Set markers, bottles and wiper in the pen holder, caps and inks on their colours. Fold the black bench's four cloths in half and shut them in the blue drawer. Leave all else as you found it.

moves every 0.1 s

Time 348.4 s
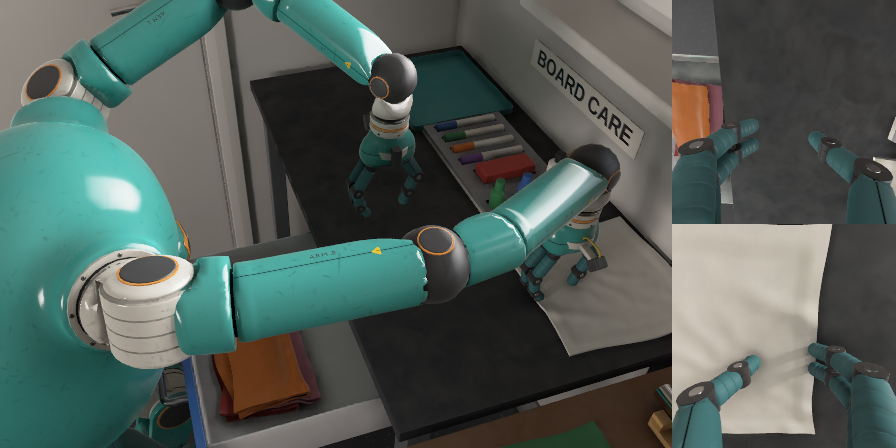C543 R590698428501600500405501469051t500465646i512534647m488534647e529641384 L520681460500600500595500531055t500536646i512465647m488465647e460602500

Rt500510498i500492499m500493499
Rt500516496i500488498m500488498
Rt500515496i500487497m500488498
Rt500511497i500490498m500490498
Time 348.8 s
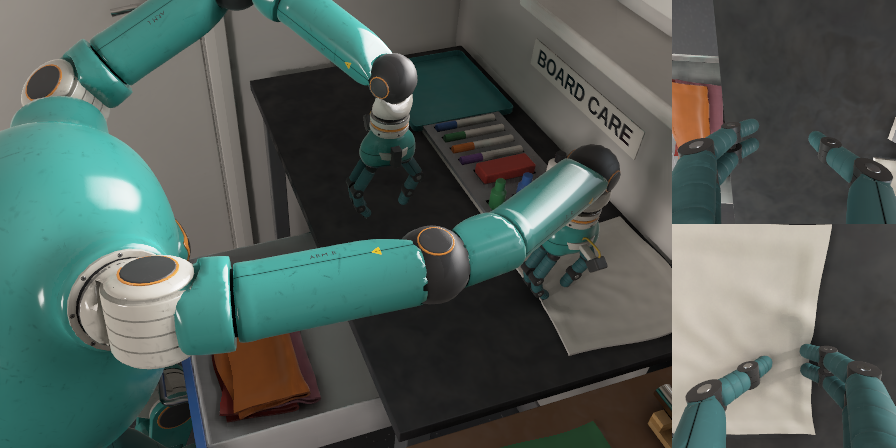C543 R590698428501600500405501469026t500480642i512523645m488524645e529641384 L520681460500600500595500531055t500536646i512465647m488465647e460602500

Rt500504501i500494500m500494500
Rt500500501i500498500m500498500
Rt500494502i500502501m500502501
Rt500490502i500506501m500505501
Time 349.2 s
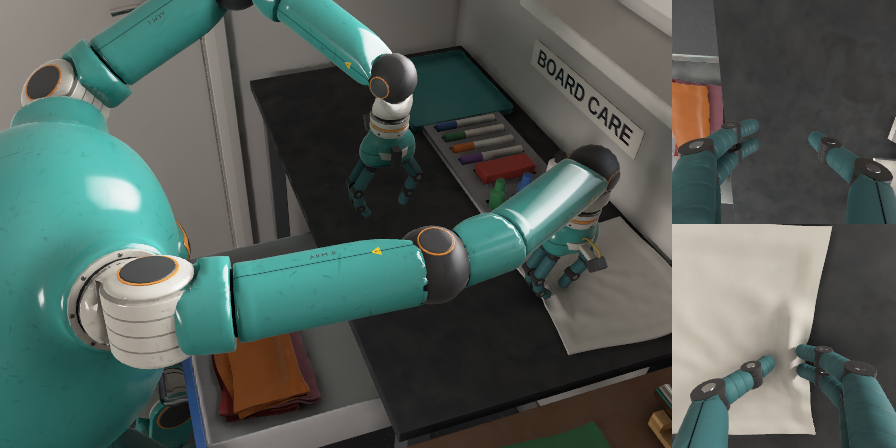C543 R590698428501600500405501469024t500480643i512521645m488521645e529641384 L520681460500600500595500531055t500536646i512465647m488465647e460602500

Rt500490503i500507502m500506502
Rt500492502i500507502m500507502
Ri500506501
Rt500499501i500501501m500501501
hold
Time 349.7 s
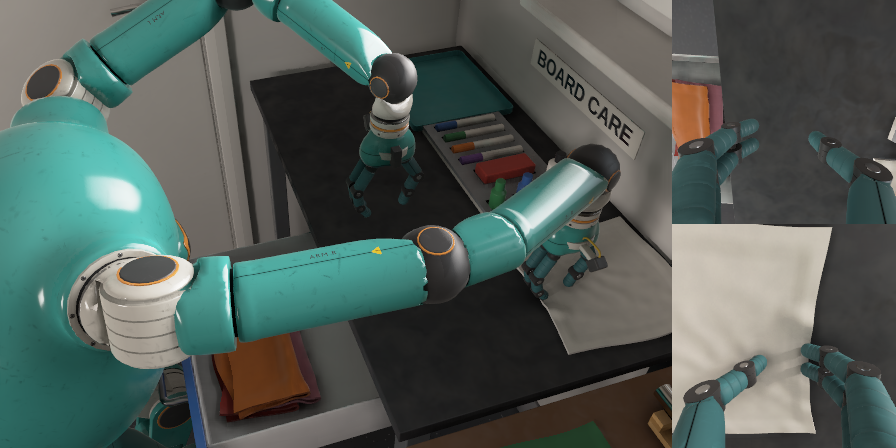C543 R590698428501600500405501469036t500473646i512526647m488526647e529641384 L520681460500600500595500531055t500536646i512465647m488465647e460602500

Rt500505499i500496499m500497499
Rt500509497i500493498m500493498
Rt500515495i500489497m500489497
Rt500515495i500488497m500488497
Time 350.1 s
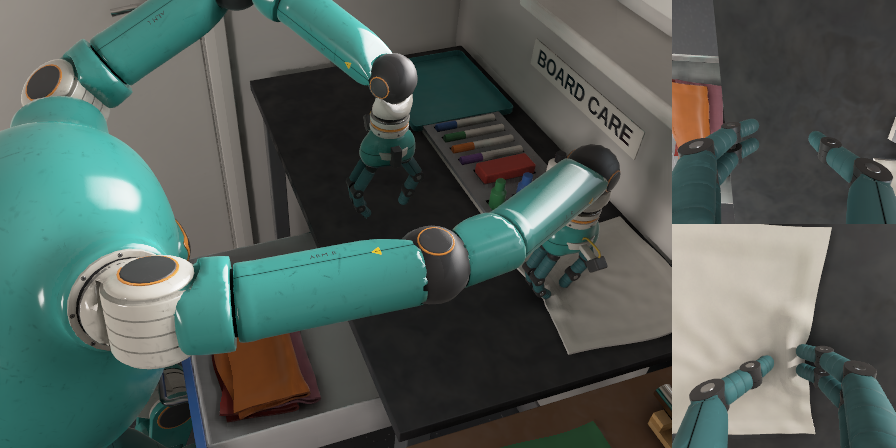C543 R590698428501600500405501469018t500483642i512519645m488518645e529641384 L520681460500600500595500531055t500536646i512465647m488465647e460602500

Rt500517494i500485496m500486496
Rt500511496i500489497
Rt500506499m500493499
Rt500500502i500498501m500498501
Rt500499502i500499501
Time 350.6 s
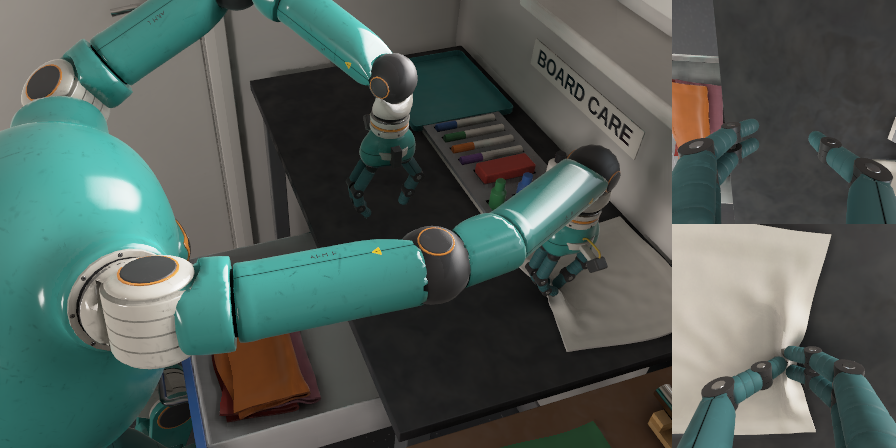C543 R590698428501600500405501469000t500494640i512509643m488509643e529641384 L520681460500600500595500531055t500536646i512465647m488465647e460602500

Rt500498502i500500502m500500501
Rt500501500i500498500m500498500
Rt500500501i500499501
Rt500505499i500495499m500495499
Rt500506498i500494498m500494498
Rt500513494i500489496m500489496
Rt500513493i500489495m500488495
Rt500514493i500488495m500488495
Rt500514493m500488495
Ri500488495m500488495
Rt500515492
Rm500487494
Ri500487494
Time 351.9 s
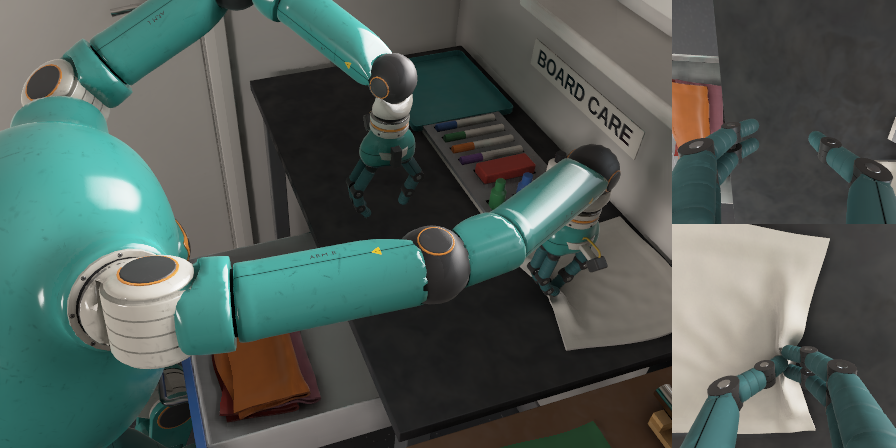C543 R590698428501600500405501469000t500495642i512505645m488506645e529641384 L520681460500600500595500531055t500536646i512465647m488465647e460602500

Rt500515492
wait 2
R498499499m500486494
R495498498
R492499497
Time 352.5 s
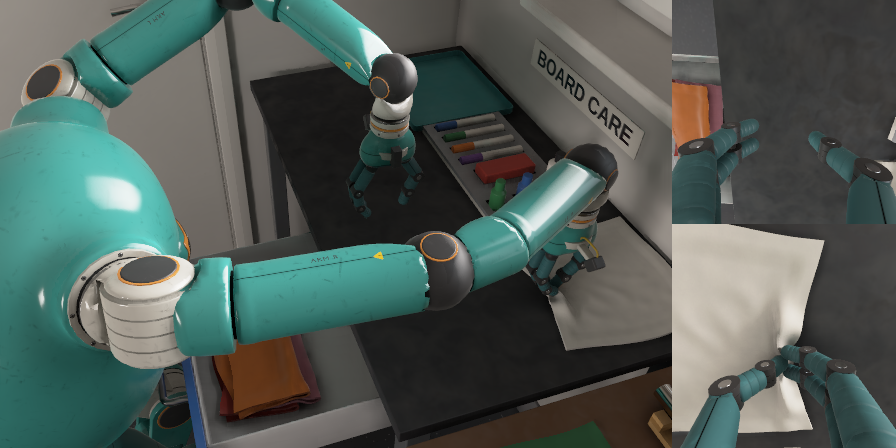C543 R588697427501600500405501469000t500498641i512503644m488503644e529641382 L520681460500600500595500531055t500536646i512465647m488465647e460602500

R490500497t500515491i500487494e503497482
R490500497t500512493m500490495
R490499497
R489500497
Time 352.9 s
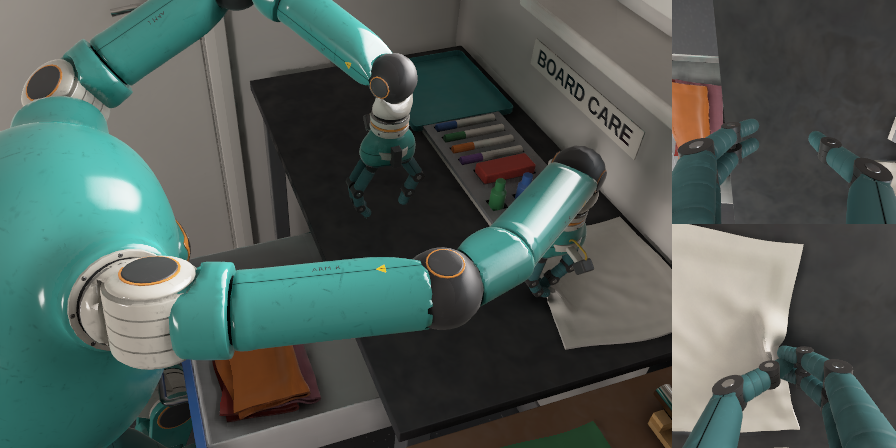C543 R584697426501600500405501469000t500501640i512501643m488500643e530640374 L520681460500600500595500531055t500536646i512465647m488465647e460602500

R489499497i500490495
R490499497
R490500497
R490500497
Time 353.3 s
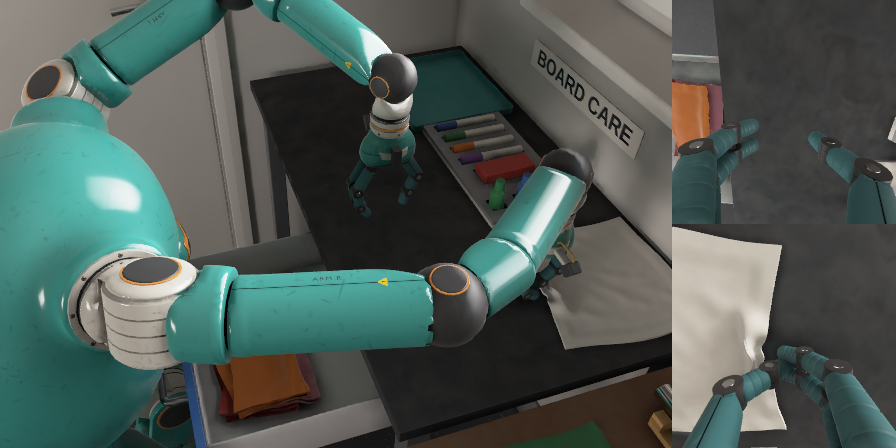C543 R579697425501600500405501469000t500501640i512501643m488500643e531640368 L520681460500600500595500531055t500536646i512465647m488465647e460602500

R491500497
R493500498
R496500499t500505497i500494498m500495498
R498500500t500499500i500499500m500500501
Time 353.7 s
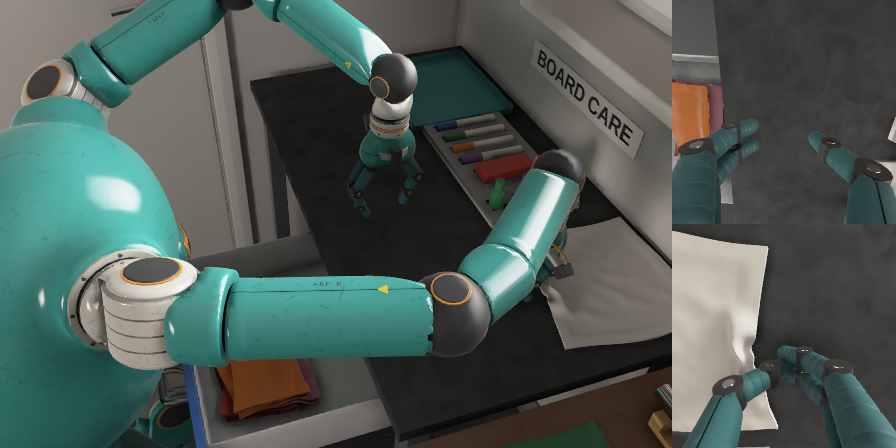C543 R577697424501600500405501469000t500501640i512502644m488501643e531640365 L520681460500600500595500531055t500536646i512465647m488465647e460602500

R499500500t500493503i500504502m500505502
Rt500492504i500505503m500506503
Rt500492503i500505502
Rm500506502
R502496500501500499500t500491503i500505502m500507502
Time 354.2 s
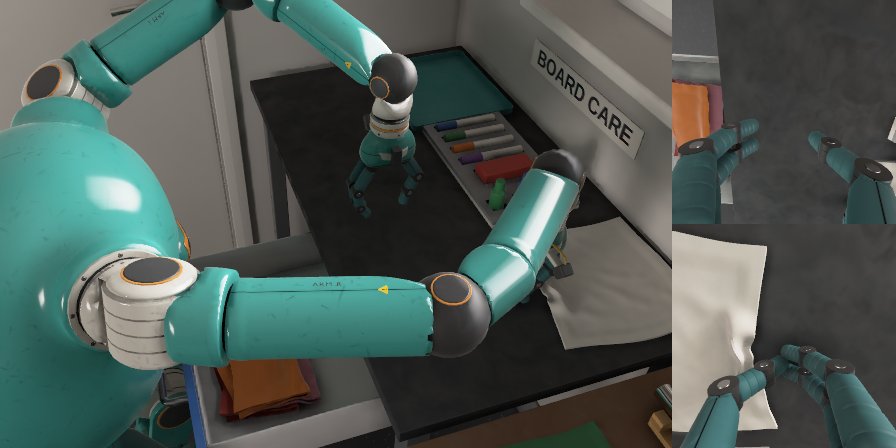C543 R577697424501600500405501469000t500494642i512506646m488506646e531640365 L520681460500600500595500531055t500536646i512465647m488465647e460602500

R504492501501500498500t500491503i500507502m500508502
R505490501t500491502i500508501m500508501
R505490501500500498500t500493501i500508500m500507500
R505492501t500494501i500507500m500506500
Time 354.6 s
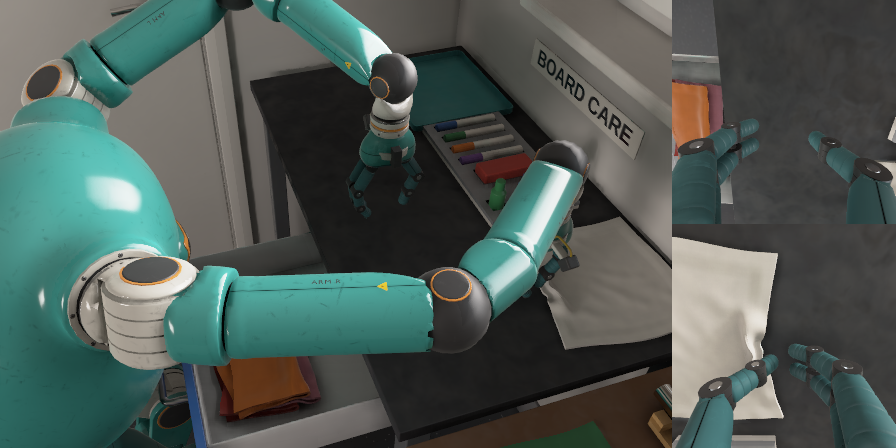C543 R579693424504600501405504469012t500484645i512514647m488514647e531639365 L520681460500600500595500531055t500536646i512465647m488465647e460602500

R506495501t500496500i500505500m500505500
R507498502t500496500i500505500m500505500
R508500503t500496500i500504500m500505500
R508500503t500495501i500504500m500505500
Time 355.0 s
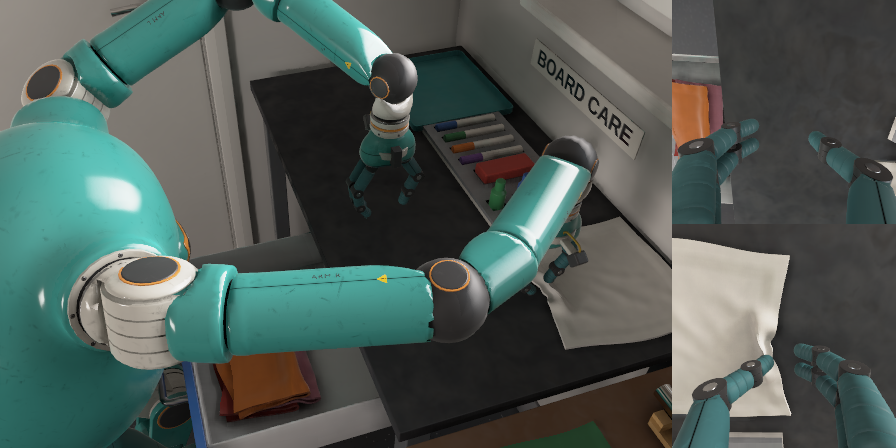C543 R582692425504600501405504469023t500480645i512520647m488520647e531638368 L520681460500600500595500531055t500536646i512465647m488465647e460602500

R508500503i500504500
R508501503t500496501i500504500m500504500
R508501502t500497500i500504500
R508501503t500495500i500505500m500505500
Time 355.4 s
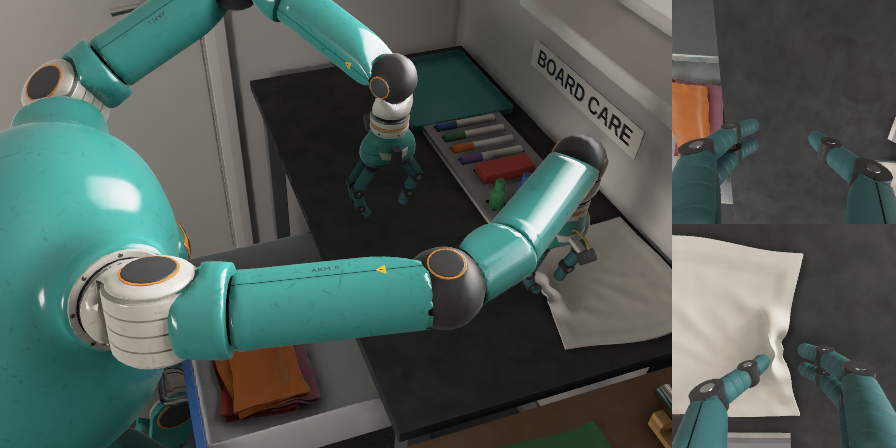C543 R585692426504600501405504469031t500475646i512524647m488524647e530638373 L520681460500600500595500531055t500536646i512465647m488465647e460602500

R509501502t500497500i500503500m500503500
R508501502t500495500i500505500m500505500
R507502502t500497500i500503500m500503500
R505505503t500496500i500504500m500504500
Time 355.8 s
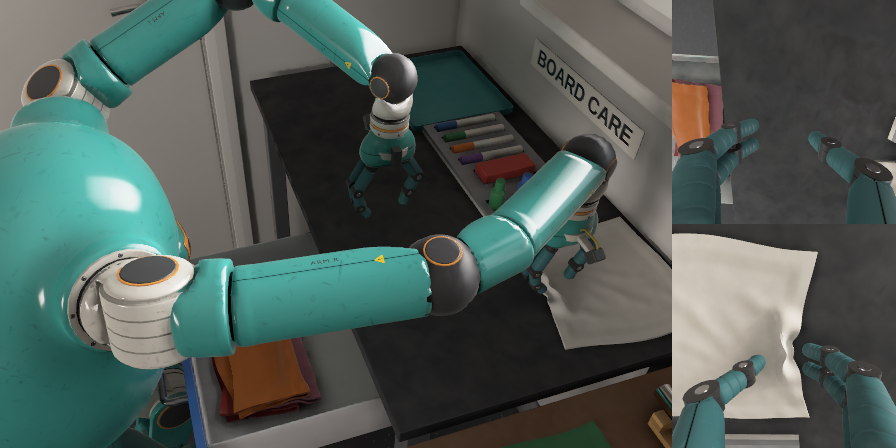C543 R589693427504600501405504469041t500470646i512529647m488529647e530639378 L520681460500600500595500531055t500536646i512465647m488465647e460602500

R504508502
R502510501
R501509500
R501507500
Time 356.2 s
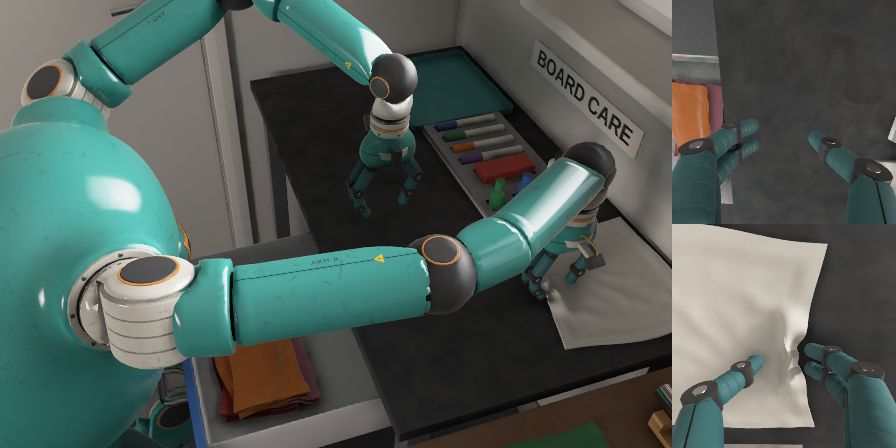C543 R590697428504600501405504469045t500469646i512530647m488531647e530641380 L520681460500600500595500531055t500536646i512465647m488465647e460602500

R500505500
R500504500
R500504500
hold
hold
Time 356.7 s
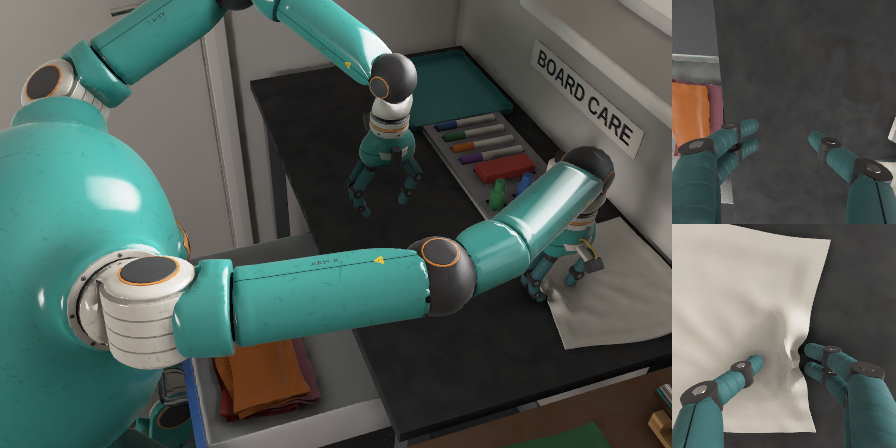C543 R590698428504600501405504469045t500468646i512530647m488530647e529642380 L520681460500600500595500531055t500536646i512465647m488465647e460602500

R501502500t500503499i500497499m500497499
R502502500501500499500t500508498i500494499m500494499
R502502501t500515496i500488497m500488497
R502501501t500516495i500487497m500488497
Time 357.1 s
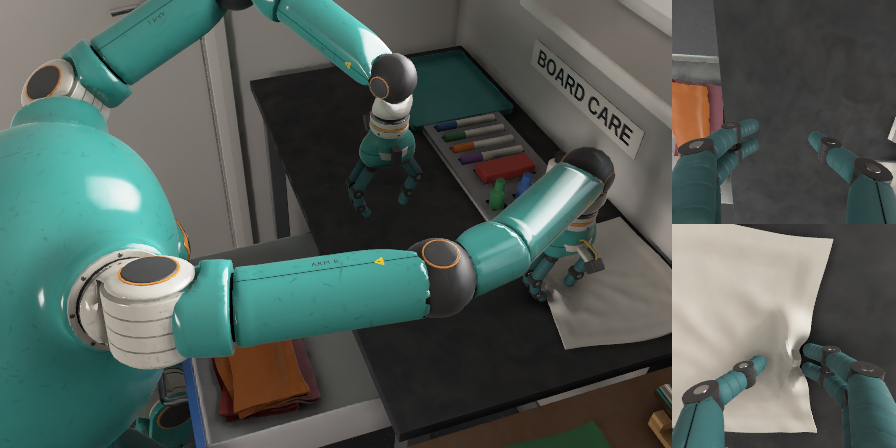C543 R590698428505600502405505469034t500475644i512527646m488525646e530642380 L520681460500600500595500531055t500536646i512465647m488465647e460602500

R503501501500500499500t500519494i500483496m500485496
R503500501t500517494i500485496m500486496
R502500501i500488497m500488497
R502499501500500499500t500506499i500493499m500493499
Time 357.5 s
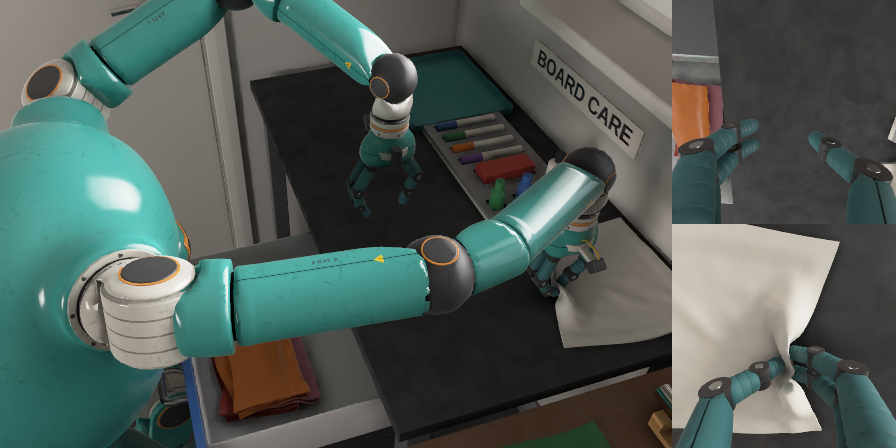C543 R591699428505600502405506469001t500493639i512511642m488511642e529642381 L520681460500600500595500531055t500536646i512465647m488465647e460602500

R503499501t500501502i500497501m500497501
R503500500501500499500i500498501m500498501
R502500500501500499500t500501501
R502500500500501499500i500497500m500497500
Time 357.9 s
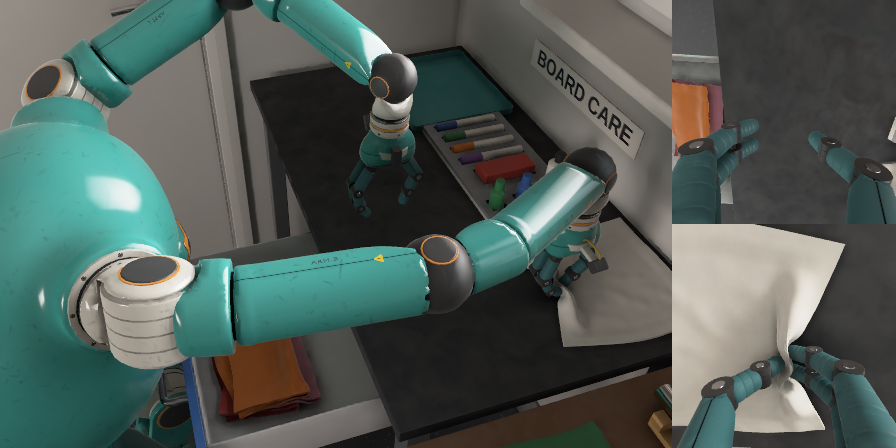C543 R592698428507600503405507469001t500492641i512511644m488511644e529642381 L520681460500600500595500531055t500536646i512465647m488465647e460602500

R502500501500500498500t500502500
R502500501t500504499i500495499m500495499
R502500500501500499500t500510496i500490496m500490496
R502500501t500513494i500488495m500488495
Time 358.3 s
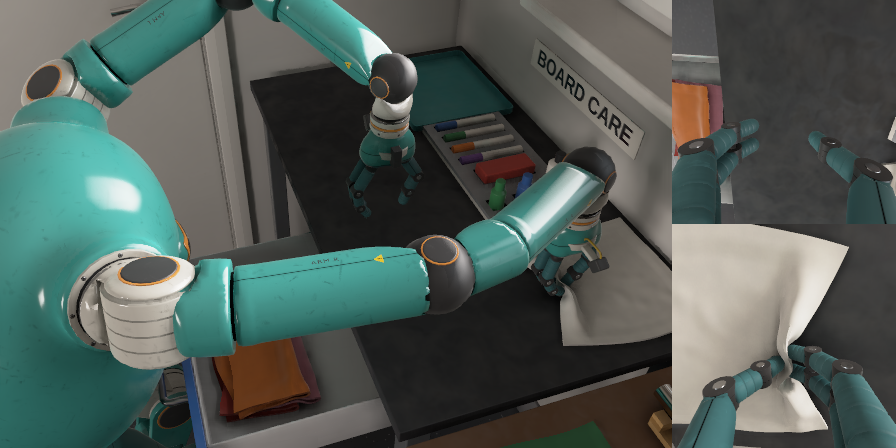C543 R593698429509600503405510469000t500492642i512510645m488510645e529642381 L520681460500600500595500531055t500536646i512465647m488465647e460602500

R502501501500500499500t500514493i500487494m500487494
Rt500515493
Ri500487494m500487494
hold
Ri500486494m500486494
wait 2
Rt500515492
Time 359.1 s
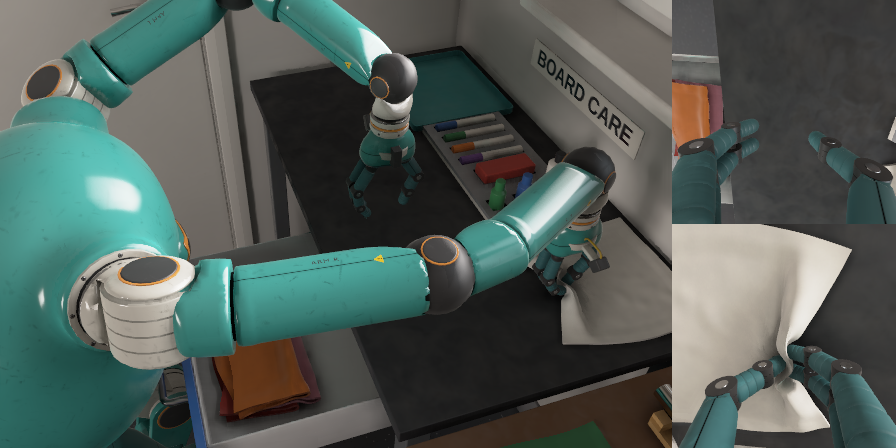C543 R594698429510599503405510469000t500494642i512509645m488509645e529642381 L520681460500600500595500531055t500536646i512465647m488465647e460602500

hold
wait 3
R497497499
R493495498
R489496496
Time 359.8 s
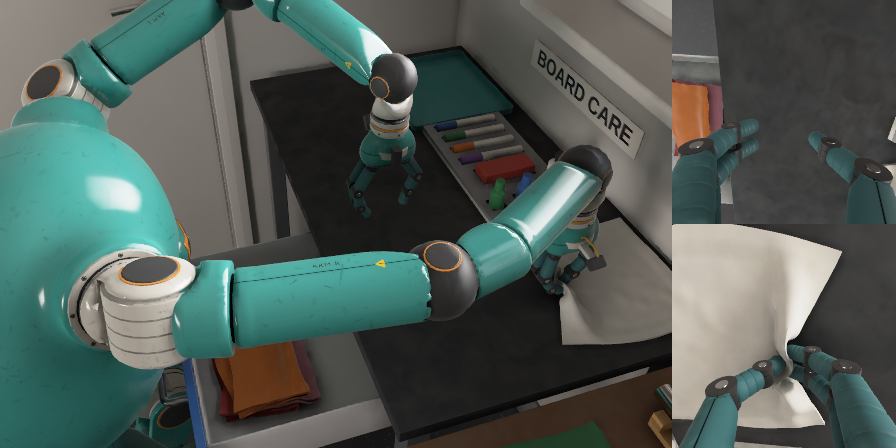C543 R592697428510599503405511469000t500493642i512509645m488509645e530641378 L520681460500600500595500531055t500536646i512465647m488465647e460602500

R486498495500500501500e503496481
R484499495500500502500i500486494e502495482
R484499495
R484500494500500502500
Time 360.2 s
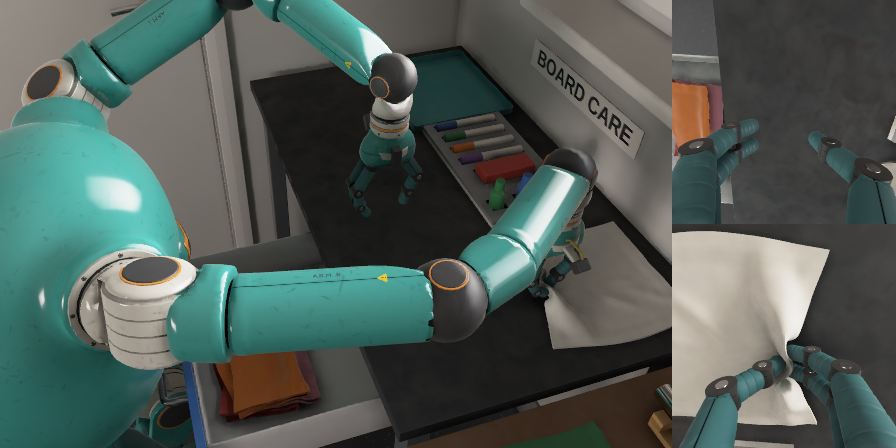C543 R585697426509600503405509469000t500493642i512509645m488509645e531640369 L520681460500600500595500531055t500536646i512465647m488465647e460602500

R484500494
R484499495499500502500
R484499496
R484500496500500502500
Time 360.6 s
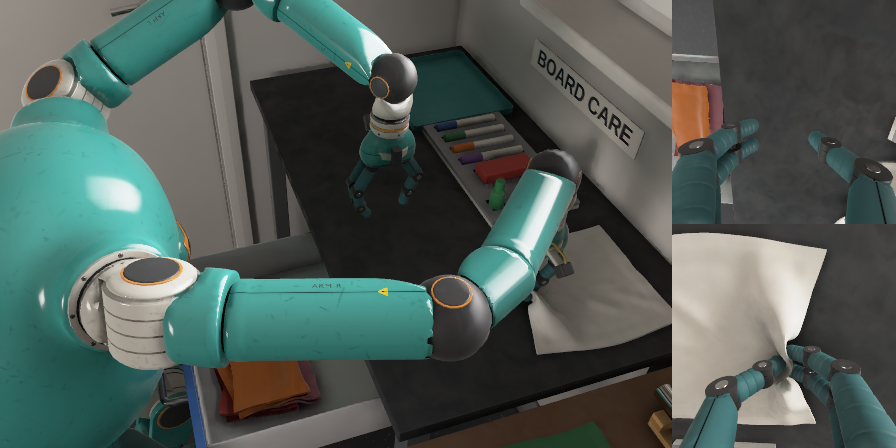C543 R578697424506600502405507469000t500493642i512509645m488509645e531640363 L520681460500600500595500531055t500536646i512465647m488465647e460602500

R485500495500500502500
R485500495i500486494
R484499495499500501500
R485499495499500502500m500485494
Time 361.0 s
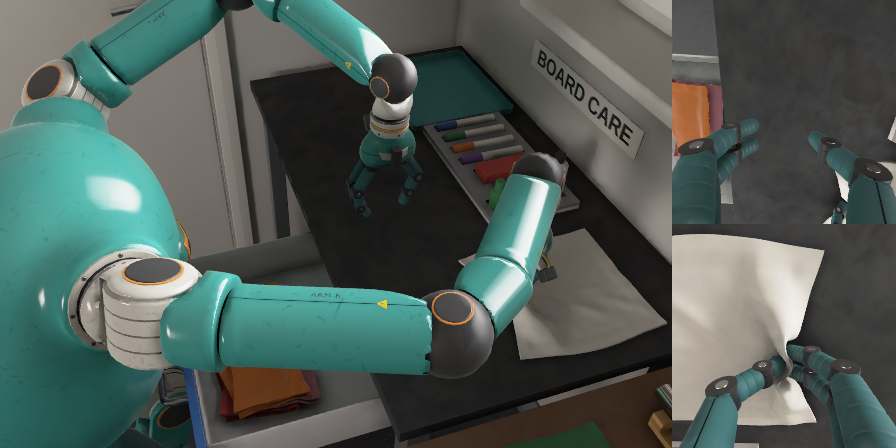C543 R571697422505600501405505469000t500493642i512509645m488509645e530640357 L520681460500600500595500531055t500536646i512465647m488465647e460602500

R487500496
R490500497
R494500498500500501500i500485493
R497500499t500516491
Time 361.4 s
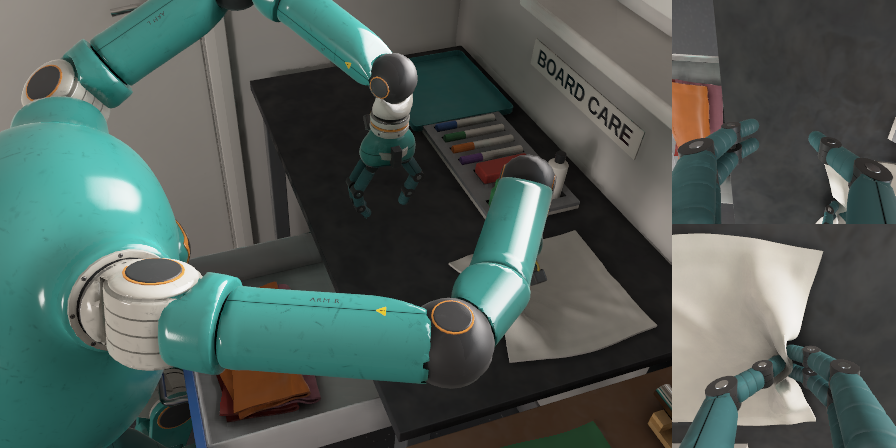C543 R567697421503600501405503469000t500493642i512509645m488509645e530639354 L520681460500600500595500531055t500536646i512465647m488465647e460602500

hold
hold
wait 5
R494500498
R487500496
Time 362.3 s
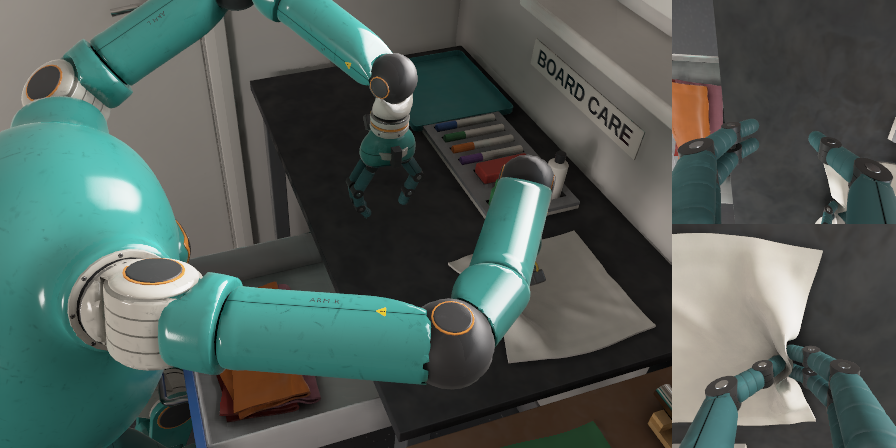C543 R566697420503600501405503469000t500493642i512509645m488509645e530639354 L520681460500600500595500531055t500536646i512465647m488465647e460602500

R482500494
R479500494e497495486
R478500493e497494487
R478499493500500501500
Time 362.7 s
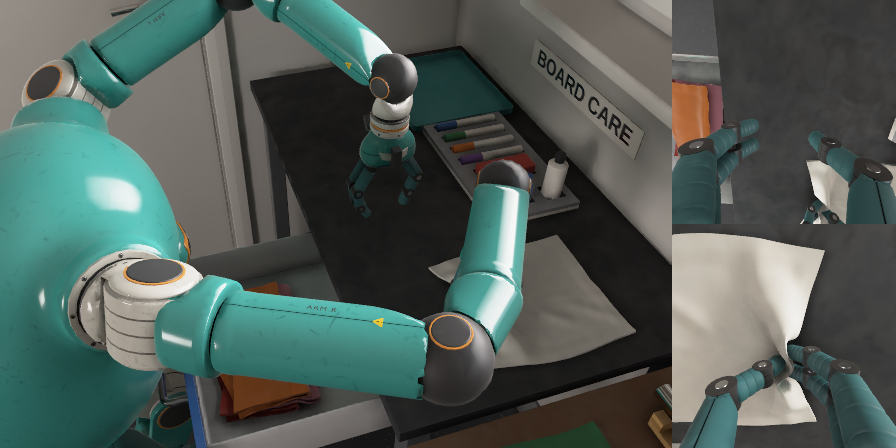C543 R557697418503600501405503469000t500493642i512509645m488509645e529638348 L520681460500600500595500531055t500536646i512465647m488465647e460602500

R478500493
R478501493499500501500
R478500493
R478499493500500501500
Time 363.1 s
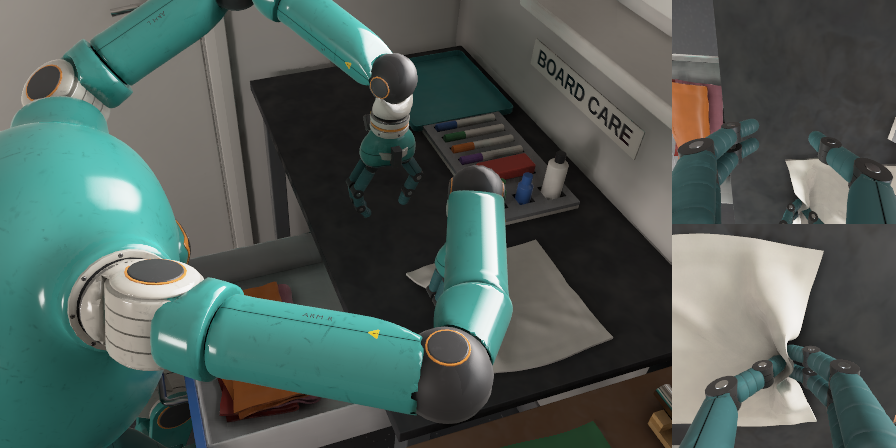C543 R548697415503600500405502469000t500493642i512509645m488509645e527637342 L520681460500600500595500531055t500536646i512465647m488465647e460602500

R478500494500500502500
R478500493
R478500493
R479500494
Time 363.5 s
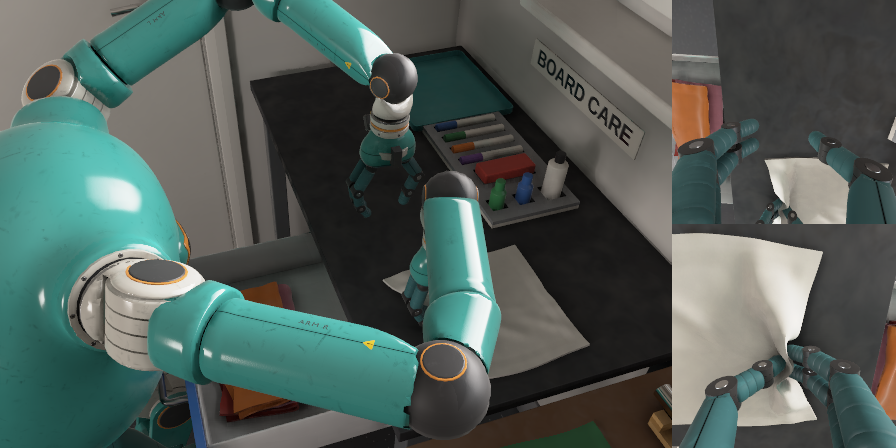C543 R538697412501600500405501469000t500493642i512509645m488509645e526636338 L520681460500600500595500531055t500536646i512465647m488465647e460602500

R478500494
R478500493499500501500
R480500493e497494493
R482500495500500501500
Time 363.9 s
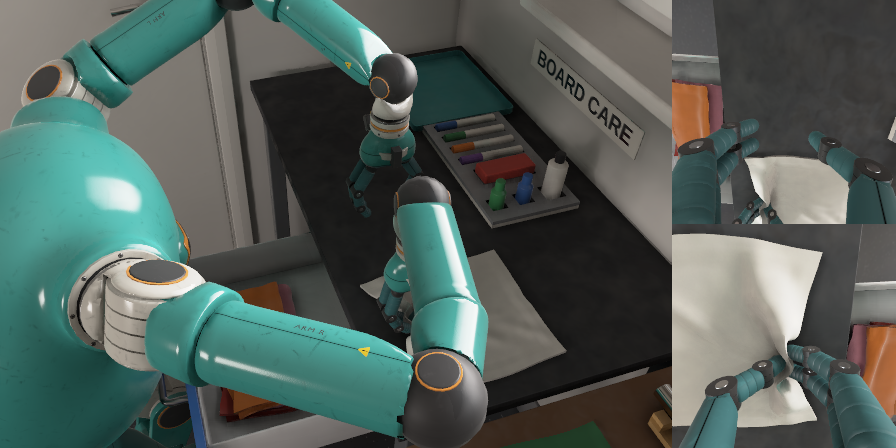C543 R528697409501600500405500469000t500493642i512509645m488509645e524635334 L520681460500600500595500531055t500536646i512465647m488465647e460602500

R486500496
R491500497
R495500498
hold
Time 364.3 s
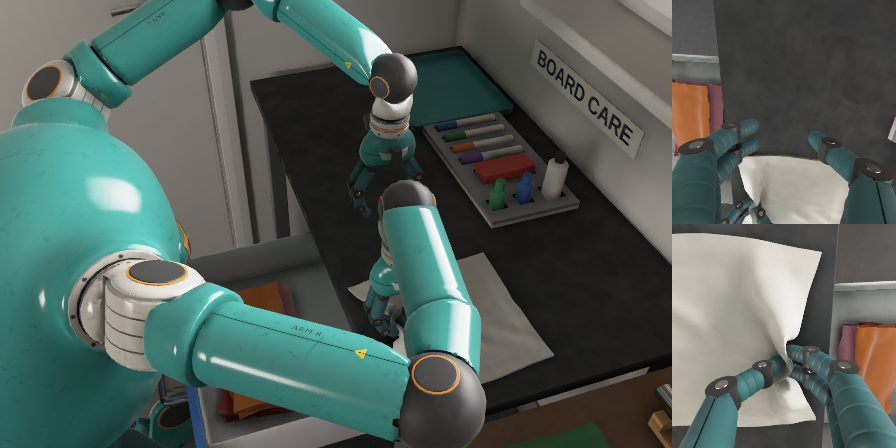C543 R524697407500600500405500470000t500493642i512509645m488509645e524634333 L520681460500600500595500531055t500536646i512465647m488465647e460602500

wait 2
Rt500514493i500487494m500487494
Rt500506498i500494498m500494498
R499500500t500494502i500504501m500504500
R499499500t500491503i500507501m500507501
R499499500t500487503i500510501m500510501
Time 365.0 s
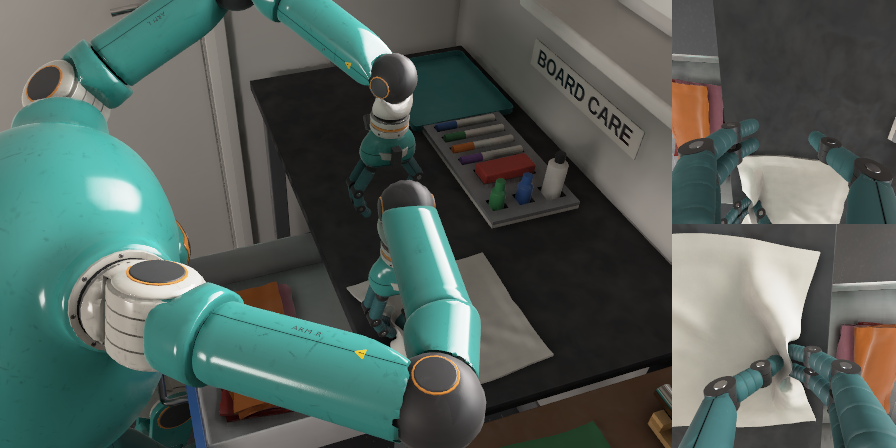C543 R524697407500600500405500469005t500489644i512511646m488512646e524634333 L520681460500600500595500531055t500536646i512465647m488465647e460602500

R498499500t500489502
R498499499t500492500i500507500m500507500
Rt500497500
R499499500t500496500i500504500m500504500
